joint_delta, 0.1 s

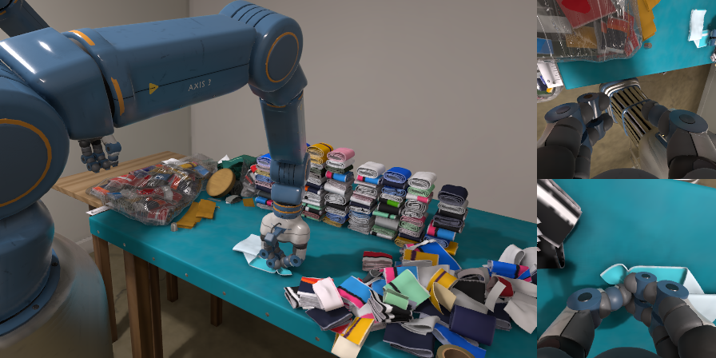R joints 7 69 -5 75 -26 36 -78, 558 -210 780, 0 1 -100, -1 100 1, 0, tips 0 -6 109, 15 7 112, -16 9 113. L joints 21 43 1 88 4 52 62, 499 266 935, -3 -42 -91, -8 -90 42, 35, tips 0 29 116, 15 -28 118, -15 -28 118. Torso joints 224. Camera -112 -516 1231, 83 44 -33, 48 -88 5

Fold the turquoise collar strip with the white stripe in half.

R497488501509500503501500t500505497i500497498m501494496 L500500500500500500500479t500489500i500511500m500511500
